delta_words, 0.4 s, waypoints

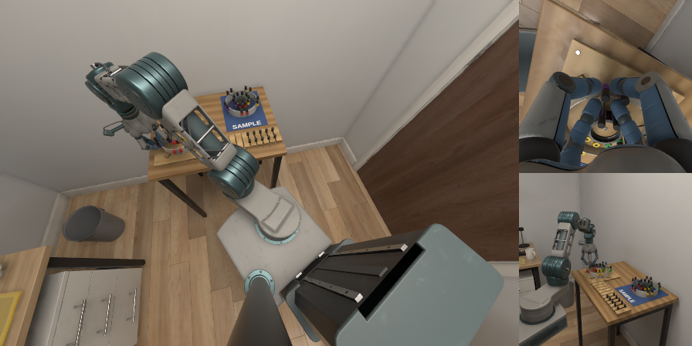R -439 593 452, 1 100 0, 8 0 100, 25, tips 0 -20 158, 21 0 158, 0 24 159, -21 0 158. Base. Camera 652, 0 89 46, 100 0 0

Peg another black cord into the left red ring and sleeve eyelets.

R right 30 up 30 away 10 cw 1 open 34t500482500i517500500m500516499r483500500 B501500500
